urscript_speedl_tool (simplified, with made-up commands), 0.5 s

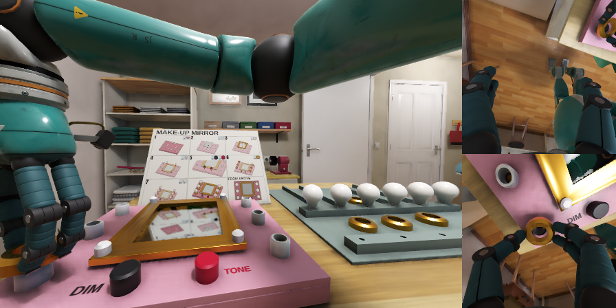R -214 101 164, 0 100 0, 95 0 -30, 41, tips 0 -29 145, 12 29 146, -12 29 146. L -358 -43 14, 0 100 0, 94 0 34, 126, tips 0 75 145, 12 -74 147, -12 -74 147. Base. Head -20 2. Camera 175, 0 3 100, 100 0 0

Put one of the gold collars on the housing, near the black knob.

right: speedl(in_tool([0.000, 0.000, 0.018, 0.00, 0.00, 0.00]), a=5)
right: rq_move(202)
right: set_thumb([0.000, 0.000, 0.000])
right: set_index([0.000, 0.000, 0.000])
right: set_middle([0.000, 0.000, 0.000])
left: speedl(in_tool([0.000, 0.000, 0.000, 0.00, 0.00, 0.00]), a=5)
left: rq_move(0)
left: set_thumb([0.000, 0.000, 0.000])
left: set_index([0.000, 0.000, 0.000])
left: set_middle([0.000, 0.000, 0.000])
set_base([0.000, 0.000, 0.000])
set_head([0.00, 0.00])
